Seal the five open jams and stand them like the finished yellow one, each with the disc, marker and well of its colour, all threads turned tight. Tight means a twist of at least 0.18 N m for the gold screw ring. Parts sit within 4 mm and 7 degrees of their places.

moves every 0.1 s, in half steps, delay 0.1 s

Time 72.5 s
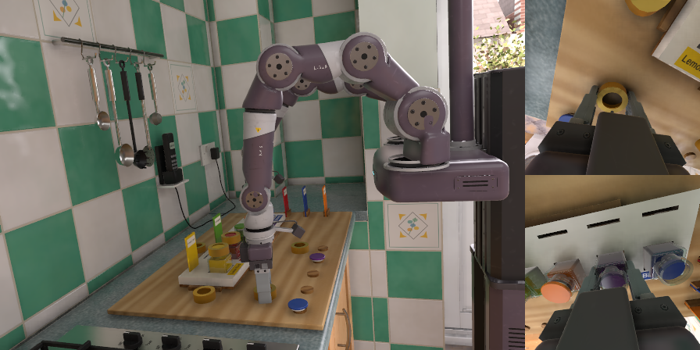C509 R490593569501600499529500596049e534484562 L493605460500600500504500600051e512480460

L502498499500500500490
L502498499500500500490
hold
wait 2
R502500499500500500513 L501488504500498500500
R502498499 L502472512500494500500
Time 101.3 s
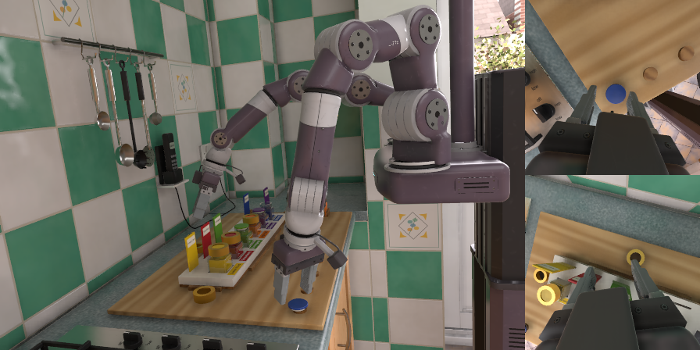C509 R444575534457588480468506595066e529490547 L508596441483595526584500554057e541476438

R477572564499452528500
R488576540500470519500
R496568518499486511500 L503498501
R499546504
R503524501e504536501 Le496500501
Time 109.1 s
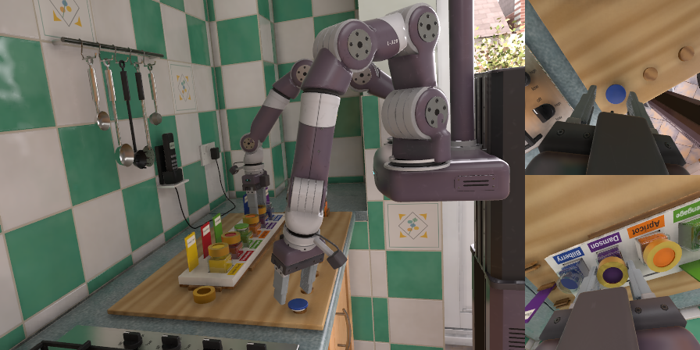C509 R489585568501600499452500412051e537478561 L508596441483595526584500554057e540476438

R502500499500582500500
R502500499500602500500
R502500499497610499500
R502500499497614499500
R502500499499614498500
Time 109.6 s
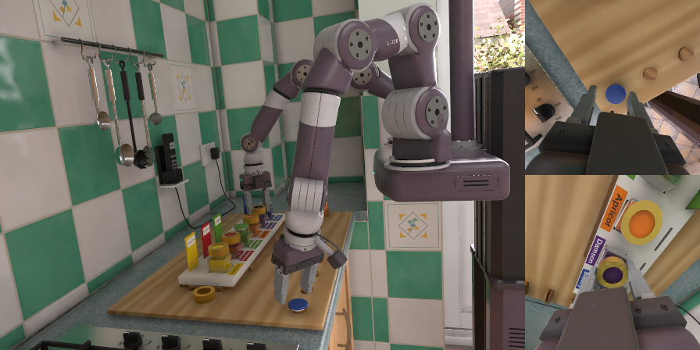C509 R489585569500600500401500486051e537478561 L508596441483595526584500554057e540476438

R503500497499614498500
R503500497497614499500
R504502499497614499500
R504502499497614499500
R503502497497614499500
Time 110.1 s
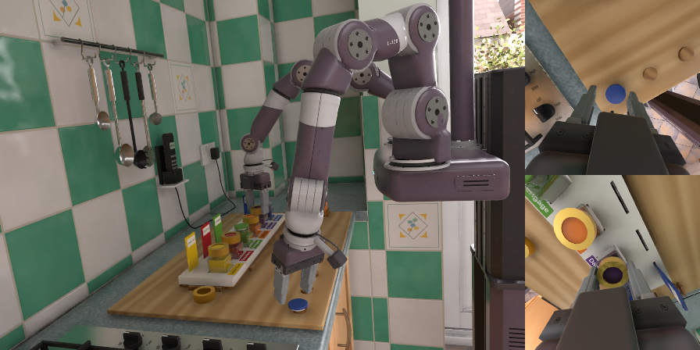C509 R489585569500600500440500580051e537478561 L508596441483595526584500554057e540476438

R503500497497614499500
R503500497497614499500
R503500497497614499500
R503500495497614499500
R503500495496614499500
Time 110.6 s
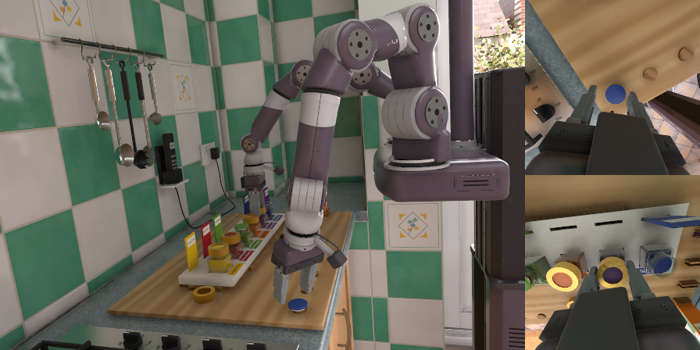C509 R489586569501600501541499591051e537479560 L508596441483595526584500554057e540476438

R501500497496614501500
R501500497496614501500
R499500498496614501500
R499498498498614501500
R499498498498614501500
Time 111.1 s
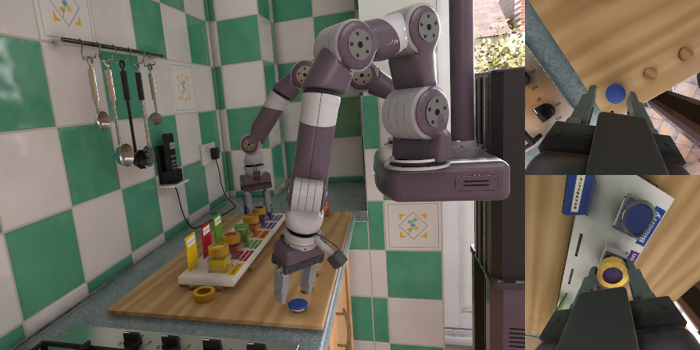C509 R489586569501600500600499509051e537479561 L508596441483595526584500554057e540476437

R499498498499614503500
R500498500501614502500
R502498499500614500500
R502498499498614501500
R502498499498608501500
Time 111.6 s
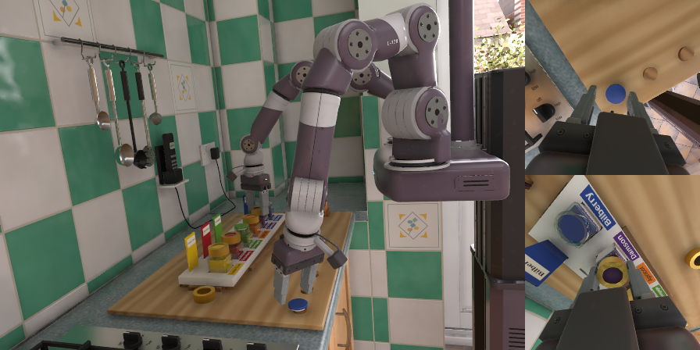C509 R489586569500600499555499417051e537479561 L508596441483595526584500554057e540476438

R504498499500594500500
R504498499500566500500
R503498497499532498500
hold
R502498499498500501500
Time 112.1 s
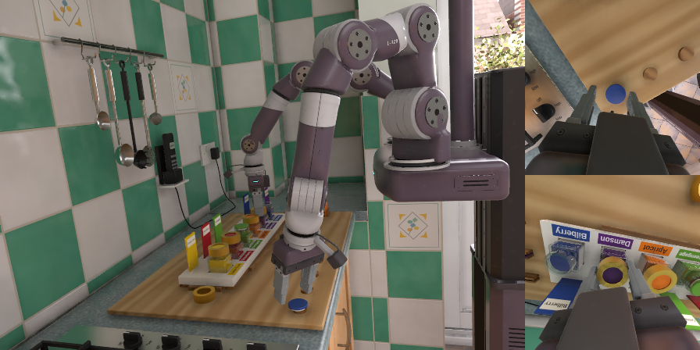C509 R489586569501600500508500400051e537479561 L508596441483595526584500554057e540476438

hold
hold
R501498497500498500513 L509508503
R501498497500494500500 L516520505
R501498497498468501500 L514528504
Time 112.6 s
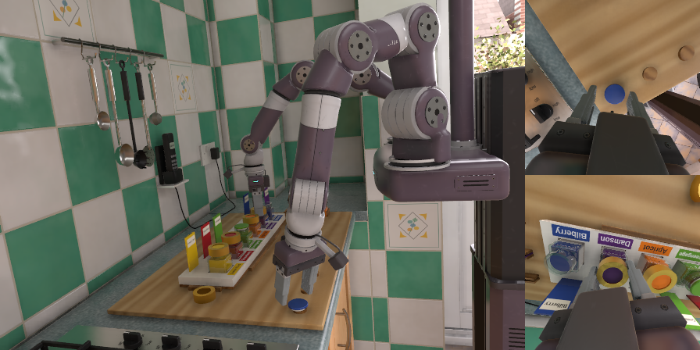C509 R489586569500600500509500400051e537479561 L509597441483595526584500554057e540477438

R502498499498438501500 L507530502e487524494
R502498499500412500500 L504522501
R502498499500398500500 L502510499500500500460
R504498499498394501500 L502500499500500500460
R504498501499396503500 L503498501500500500460
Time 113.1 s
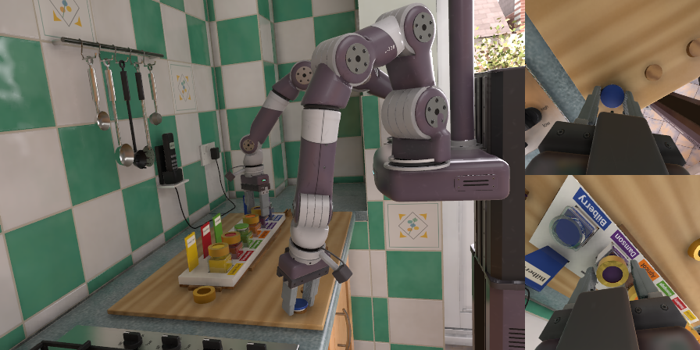C509 R489586568501600499571499430064e537479561 L510603441484595526584500554041e539482437

R503498503501396502500 L503498501500500500490
R503498501500394500500 L503498501501500502490
R502498499500394500500 L503498501501500502490
R503498501501394502500
R503498501501394502500
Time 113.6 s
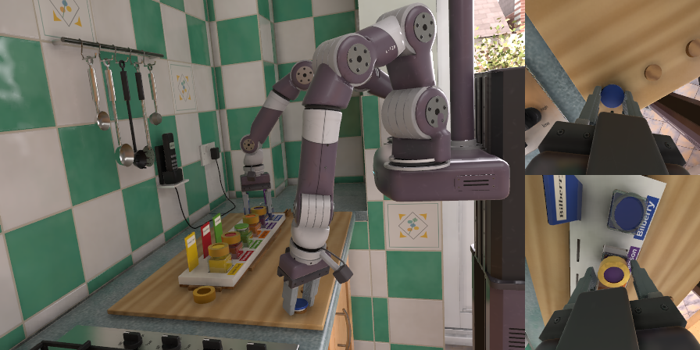C509 R489586568500600499595500531064e537479561 L510603442483595527584500554041e539482437

R503498501500394500500
R503498501500394500500
R503498501500396500500 L502498499
R503498501500408500500
R504498499501424502460
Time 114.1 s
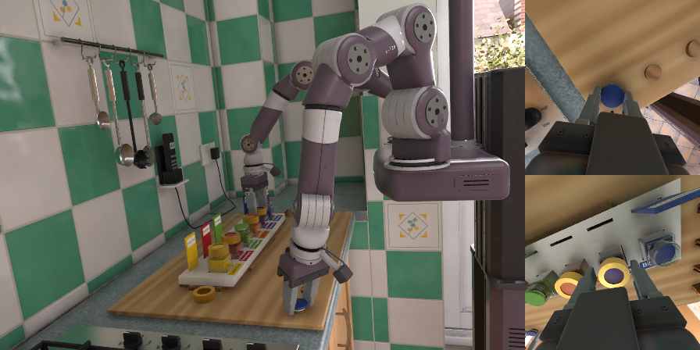C509 R489586569501600499537501593064e537479561 L510603442483595527584500554041e539482437

R504498499501454502460
R504500499500484500460
R502500499500498500490
R503500501500506500490
R503500501500534500490
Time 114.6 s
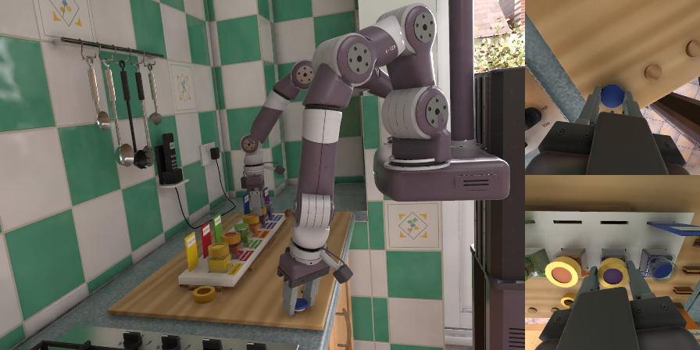C509 R489586568500600499510501600051e537479561 L510603442483595527584500554041e539482437

R502500499500566500500
R502502499500592500500
R502502499497606499500
R504502499497612499500
R501502497497612499500
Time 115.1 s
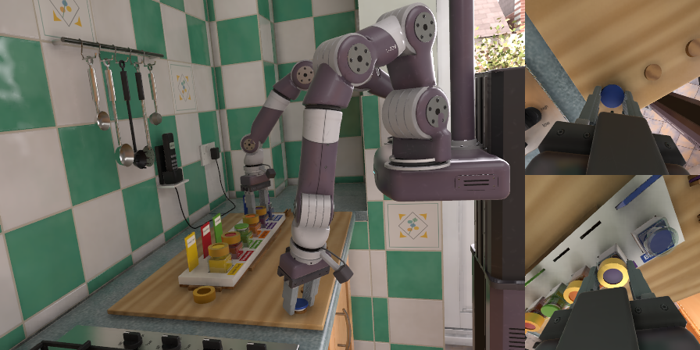C509 R489586569500600500574500567051e537479561 L510603442483595527584500554041e539482437

R501502497497612499500
R501502497498614501500
R501502497500614500500
R501502497497612499500
R501502497497612499500
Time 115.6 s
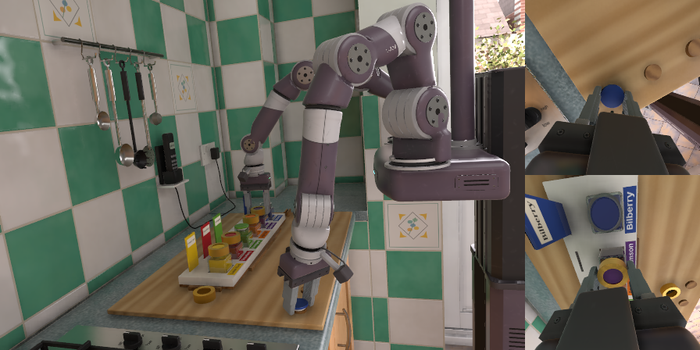C509 R489586569500600500595500469051e537479561 L510603442483595527584500554041e539482437

R501502497498610501500
R503502497500600500500
R503502497497584499500
R501502497497550499500
hold
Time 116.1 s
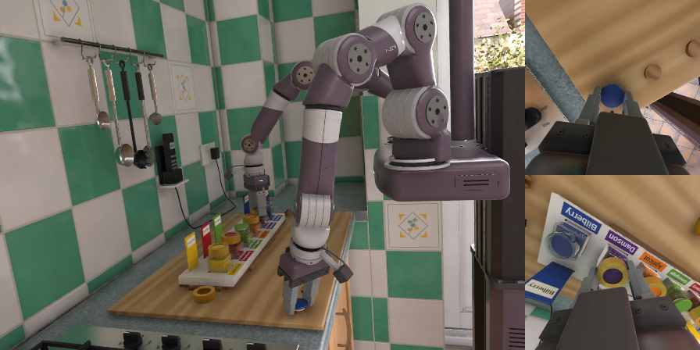C509 R489586569500600500538500407051e537479561 L510603442483595527584500554041e539482437

hold
R506500498498504501500
hold
hold
R504500499499502498513
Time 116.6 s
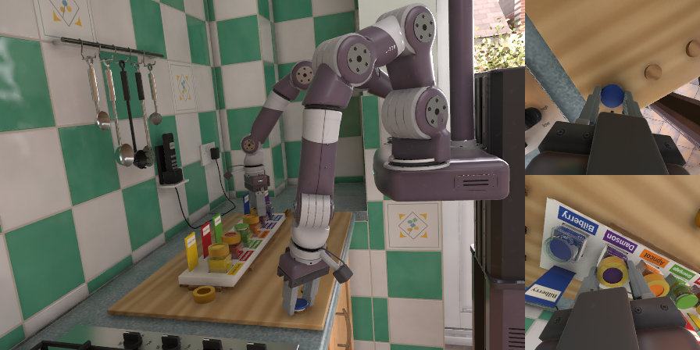C509 R489586569500600500534500406051e537479561 L510603442483595527584500554041e539482436

hold
R504500499
R502498499498502501500
R503498501498496501500
R503498501500472500500
